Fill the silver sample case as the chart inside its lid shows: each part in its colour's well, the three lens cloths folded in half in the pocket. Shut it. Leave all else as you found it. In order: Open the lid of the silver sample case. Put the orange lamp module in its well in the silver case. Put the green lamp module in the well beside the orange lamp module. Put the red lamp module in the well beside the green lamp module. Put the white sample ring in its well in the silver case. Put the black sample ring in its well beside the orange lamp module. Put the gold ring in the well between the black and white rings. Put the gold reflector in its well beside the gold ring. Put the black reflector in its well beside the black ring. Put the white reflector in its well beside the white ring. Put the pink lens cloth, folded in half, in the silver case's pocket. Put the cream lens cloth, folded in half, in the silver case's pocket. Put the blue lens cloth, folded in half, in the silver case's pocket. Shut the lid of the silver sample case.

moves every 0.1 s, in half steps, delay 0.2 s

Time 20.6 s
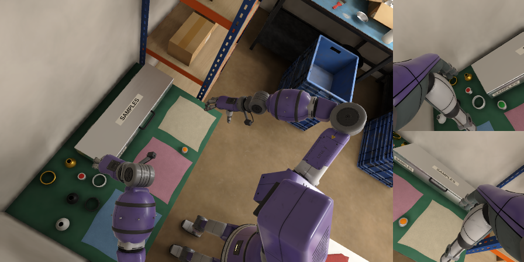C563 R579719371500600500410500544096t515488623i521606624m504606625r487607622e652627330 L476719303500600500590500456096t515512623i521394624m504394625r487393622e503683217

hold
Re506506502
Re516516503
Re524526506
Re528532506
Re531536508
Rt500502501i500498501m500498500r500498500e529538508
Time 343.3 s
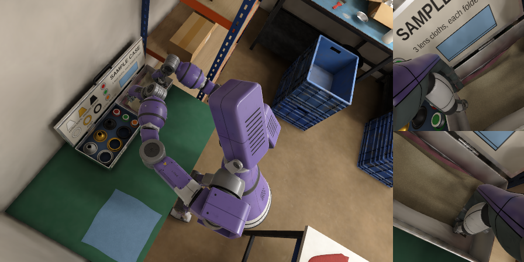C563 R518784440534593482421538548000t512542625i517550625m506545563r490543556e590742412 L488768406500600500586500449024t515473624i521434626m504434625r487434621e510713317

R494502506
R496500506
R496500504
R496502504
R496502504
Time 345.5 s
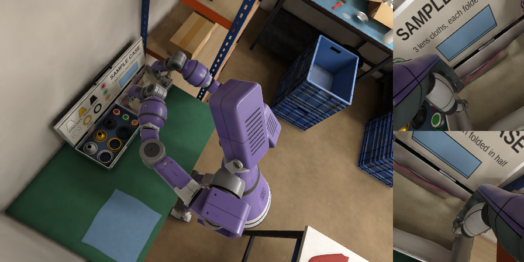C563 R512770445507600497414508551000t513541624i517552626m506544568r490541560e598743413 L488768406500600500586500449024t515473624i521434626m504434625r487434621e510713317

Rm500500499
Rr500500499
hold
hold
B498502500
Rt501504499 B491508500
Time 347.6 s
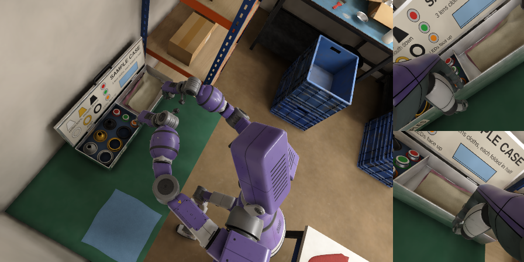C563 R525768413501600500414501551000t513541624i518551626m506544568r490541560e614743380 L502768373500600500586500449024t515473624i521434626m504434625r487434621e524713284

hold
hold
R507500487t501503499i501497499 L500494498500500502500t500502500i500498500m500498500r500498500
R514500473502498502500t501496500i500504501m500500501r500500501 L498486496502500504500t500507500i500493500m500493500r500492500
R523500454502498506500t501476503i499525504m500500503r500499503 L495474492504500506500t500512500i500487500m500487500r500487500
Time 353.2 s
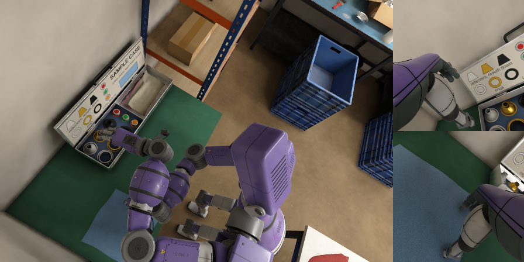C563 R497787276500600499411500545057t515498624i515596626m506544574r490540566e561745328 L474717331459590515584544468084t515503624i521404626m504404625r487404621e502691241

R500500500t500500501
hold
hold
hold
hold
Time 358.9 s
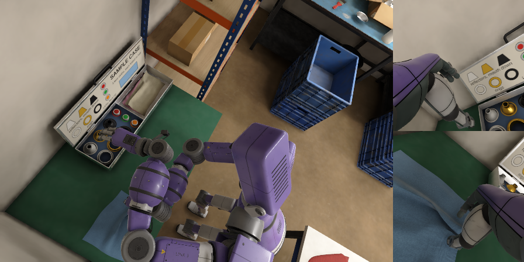C563 R496785276500600499411500545024t515519624i515574625m506544574r490540566e556738331 L474717331459590515584544468084t515503624i521404626m504404625r487404621e502691241

R500508500
R500508500
R500506500
R500506500
R500508500
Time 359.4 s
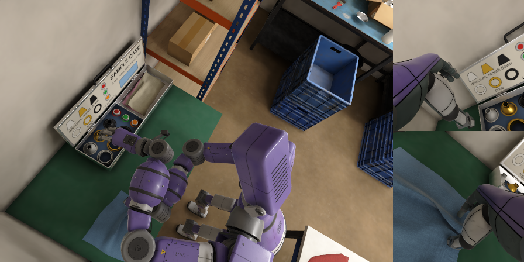C563 R496786276500600500411500545028t515517624i515577625m507544575r490540566e557738331 L474717331459590515584544468084t515503624i521404626m504404625r487404621e502691241

hold
R500500500
hold
hold
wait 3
Rt502509500
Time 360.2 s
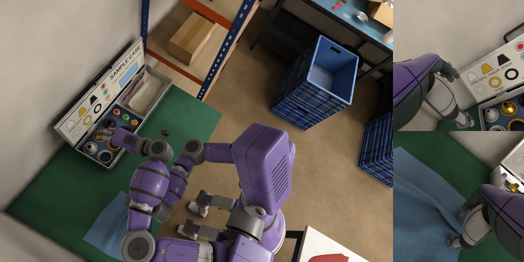C563 R496787276500600500411500545029t515517624i515577625m507544575r490540566e557738331 L474717331459590515584544468084t515503624i521404626m504404625r487404621e502691241

Rt502515500
Rt502514500
hold
hold
hold
R500502500
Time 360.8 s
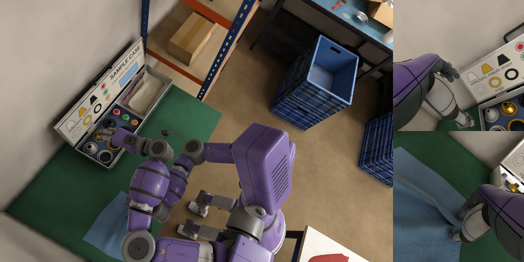C563 R496786276500600500411500545016t517529625i515577625m507544575r490540566e557738331 L474717331459590515584544468084t515503624i521404626m504404625r487404621e502691241

hold
hold
R500502500498500498500
R498502500498500494500
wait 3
Ri505490501
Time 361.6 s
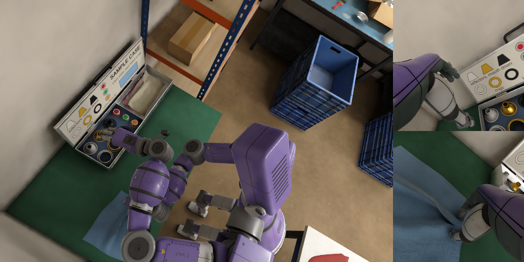C563 R496786276502600499411503546014t517531625i515576625m507544575r490540566e557738330 L474717331459590515584544468084t515503624i521404626m504404625r487404621e502691241

Ri506490500
hold
Ri503491499
Ri501496500
R502502500
Ri499499500
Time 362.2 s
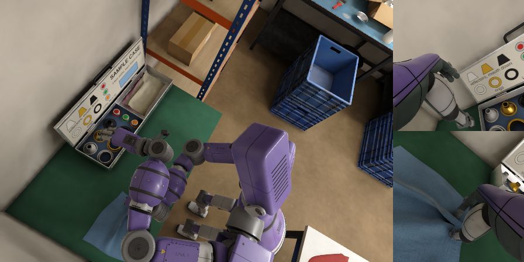C563 R496786277502600499411502546010t517531625i521568625m507544575r490540566e557738330 L474717331459590515584544468084t515503624i521404626m504404625r487404621e502691241

hold
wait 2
R502504500502500504500
R502504500502500506500
R502504500502500504500
hold
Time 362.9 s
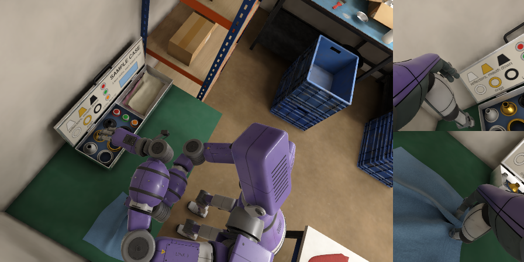C563 R496786276499600500411499545009t517531625i521567626m507544575r490540566e557739331 L474717331459590515584544468084t515503624i521404626m504404625r487404621e502691241

hold
Rt500507500
Rt501509500
hold
hold
hold
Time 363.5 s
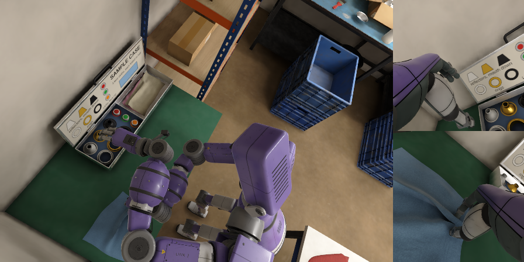C563 R496786276499600500411499545005t517535626i521566626m507544575r490540566e557739331 L474717331459590515584544468084t515503624i521404626m504404625r487404621e502691241

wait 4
Rt498505499i494498500
R496504504500502500500
Ri496496500
Ri500494500
R498504502500500500500i501493500
Ri501493500
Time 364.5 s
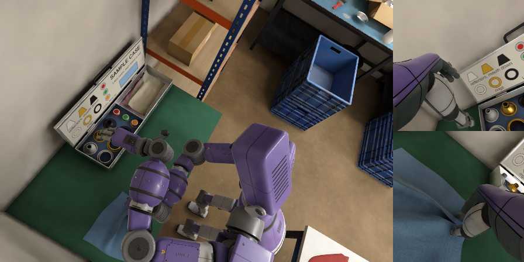C563 R496786276500600500411500546003t516536626i515564626m507544575r490540566e557739330 L474717331459590515584544468084t515503624i521404626m504404625r487404621e502691241

Ri501492499
R500504502i501491499
Rt500509497i501491497r500500499
Rt501520493i503481493m500500497r500500497
Rt503530488i506471487
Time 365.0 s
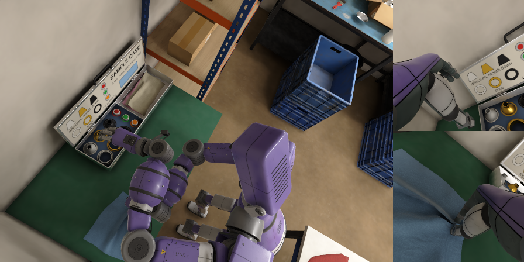C563 R496786276499600500411499545000t515537626i516558627m507544575r490540566e557739331 L474717331459590515584544468084t515503624i521404626m504404625r487404621e502691241

Rt504530486i506470485m500500497r500500497
Rm500500497r500500497
R500502502m500500497 Lt500497500i500501500m500502500r500503500
R502496504m500500497r500500497 L502502498t500491500i500506500m500508500r500508500
R505490508502502500500m500500497r500501497 L506504496t500487500i500510500m500512500r500512500
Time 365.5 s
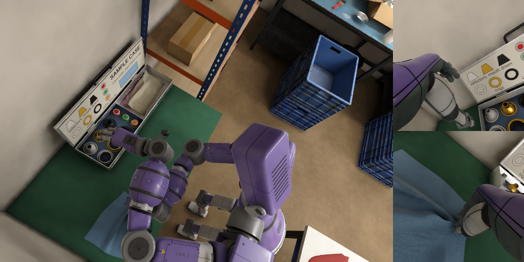C563 R496786276499600500411499545000t515541624i516556626m507544571r490540562e557739331 L474717331459590515584544468084t515503624i521404626m504404625r487404621e502691241

R509486517m500500497 L509508491500502498500t500494500i500510500m500510500r500506500
R514488531m500500497r500501497 L511512489t500495500i500503500m500505500r500505500
R519492539500500502500m500500497 L515516489498504496500t500497500i500503500m500502500
R521498543m500500497r500501498 L517516489t500493500m500502500
R523500545500502500500m500501498e517500545 L515516487500502498500t500499500i500500499m500501500
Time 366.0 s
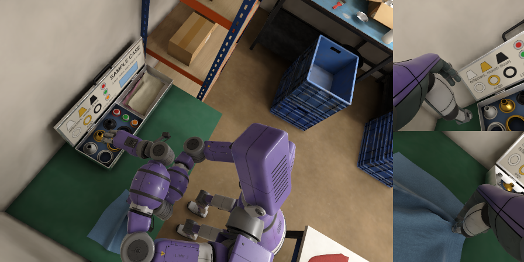C563 R498784281499600501411499546000t515541624i516556626m507544566r490541558e559739337 L476719329460590516584543467061t515491624i521414626m504416625r487415621e501692238

R523502545r500501499e517496545 L515516485500502496500t500497500i500501500m500501500
R523500547m500501499r500501499 L515516485498504496500t500502500i500501500
R523500545 L515516487498504496500
R523500545 L515518489
R523502545 L515520489498502496500m500499500
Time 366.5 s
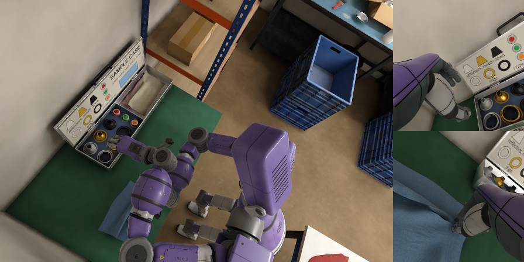C563 R504783293498600501412498547000t515541624i516556626m507545563r490543556e564739349 L481724325463592516584540464056t515488624i521416626m504418625r487416621e501694234

R521502545502502500500 L513520491
R521500547e525494542 L513520491498502496500
R523500545e525492542 L513520491
R523500545e529492542 L513520489498502496500
R523500547 L513522491
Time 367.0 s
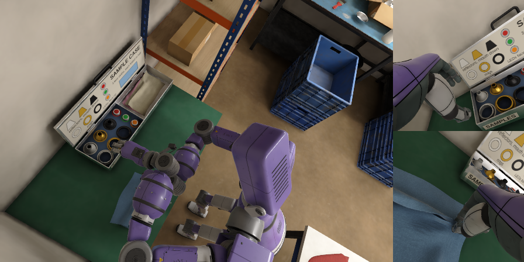C563 R510783306498600502412497548000t515541624i516556626m507545563r490543556e571738360 L485729322466593515585537462057t515489624i521417626m504417625r487416621e501696232

R523500547 L513522491500502496500
R523502545 L513522491498502496500
R523500545500502500500 L513520491498502496500
R523500545 L513520491
R521500545e536484536 L513520491498502496500
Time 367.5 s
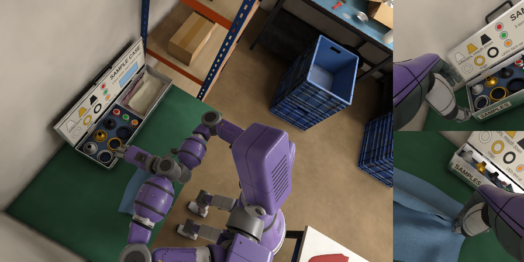C563 R517784318498600502412498548000t515541624i516556626m507545563r490543556e581737371 L488735320469594514585534460057t515489624i521417626m504417625r487416621e501699230

R521500547e536480536 L513520491
R523500547 L513520491498502496500
R525500546 L513522491
R523500545 L513520491500502496500
R521500545 L513522491498502496500
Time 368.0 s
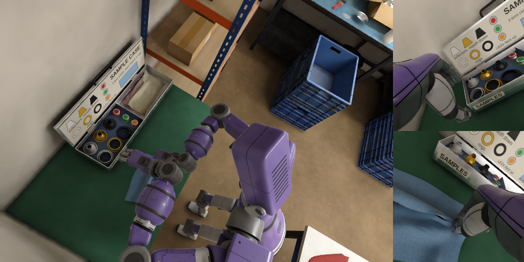C563 R522784329498600502412497548000t515541624i516556626m507545563r490543556e589734378 L492740318472595513586531458057t515489624i521417626m504417625r487416621e501701229

R521500545 L513522489498500496500
R523500545 L513520491498500496500
R523500545500502500500e542476523 L513520491498502496500
R521500543e540476521 L513520491
R519500539e539480519 L511518491500502498500
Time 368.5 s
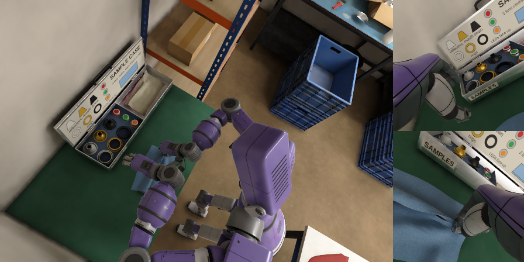C563 R529784342498600502413498548000t515541624i516556626m507545563r490543556e604728386 L496746315476596512586527457057t515489624i521417626m504417625r487416621e501704227

R516502531 L510514495
R511500521 L506508498500500498500
R505500512 L502504498498500498500
L500502498
R500500500
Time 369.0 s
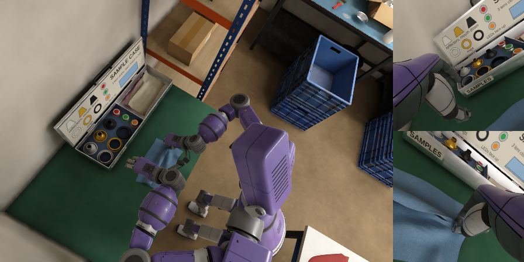C563 R533784350498600502413497549000t515541624i516556626m507545563r490543556e611725390 L499749313478597512586525456057t515489624i521417626m504417625r487416621e501706226

hold
Lt500503500i500498500m500498500r500498500
L504506500500500498500t500508500i500493500m500492500r500493500
L508514497498500496500t500513500i500487500m500487500r500487500
L514526495497502492500t500516500i500484500m500484500r500487500
L520534493495502490500t500516499i500485499m500484500r500484500
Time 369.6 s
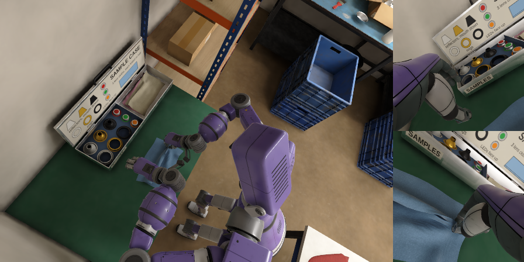C563 R533784351498600502413497549000t515541624i516556626m507545563r490543556e611725390 L499751313479597511586524455067t515494624i521412626m504412625r487412622e502706226

L522540493493502488500i500491498
L524544492493502488500
L523546490493502488500
L525546490493502486500
L524546492495502486500
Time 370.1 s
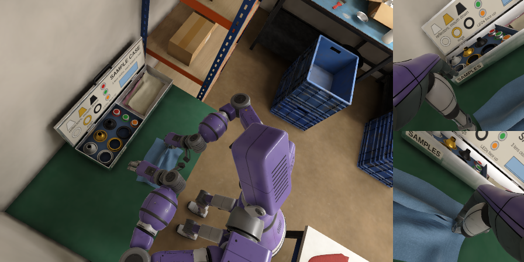C563 R533784351498600502413497549000t515541624i516556626m507545563r490543556e611725390 L504759311487599507587515453096t515511623i521397625m504394626r487394622e502710226

L524548492495502488500
L522548493493502490500
L520548495493504490500
L516546497495502490500
L514542497497502492500
